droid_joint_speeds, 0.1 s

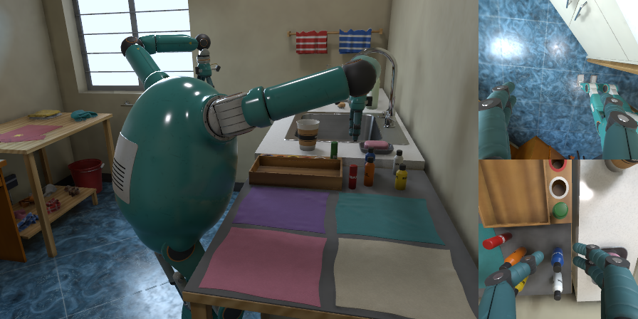R joints 112 66 -86 87 107 -88 1, 537 -232 138, 0 1 -100, 73 69 0, 44, tips 0 -31 145, 12 30 147, -12 30 146. L joints 64 126 -40 115 -59 89 -73, 319 454 206, 0 0 -100, 0 -100 0, 126, tips 0 75 145, 12 -74 147, -12 -74 147. Torso joints 451. Base. Camera -469 -1082 524, 49 80 -35, 84 -54 -4

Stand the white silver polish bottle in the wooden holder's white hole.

[-0.08, -0.07, 0.00, -0.65, -0.03, -0.10, -0.58, 0.65, 0.000, 0.000, 0.000, 0.000, 0.000, 0.000, 0.000, 0.000, 0.000, 0.00, 0.00, 0.00, 0.00, 0.00, 0.00, 0.00, 0.00, 0.000, 0.000, 0.000, 0.000, 0.000, 0.000, 0.000, 0.000, 0.000, 0.000, 0.000, 0.000, 0.00]
